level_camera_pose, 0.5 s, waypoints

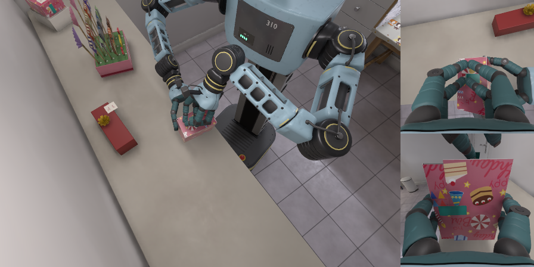R -42 678 383, 43 26 -87, -90 2 -44, 112, tips 19 -63 131, 19 65 131, -19 66 130, -19 -63 131. L -38 593 327, -46 83 -33, -45 10 89, 0, tips 19 8 130, 19 -6 130, -19 -9 131, -19 3 129. Base. Camera 1680, -2 90 43, 100 2 0
R490670346543526413410502456112t500500500i500500500m500500500r500500500 L490648332454583467455510589000t500500500i500500500m500500500r500500500 B500500500

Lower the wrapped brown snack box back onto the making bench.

R490669346543525413410502456097t500522504i500467506m500467506r500525505 L491649331454583468455510589014t500508500i500491501m500492500r500515502
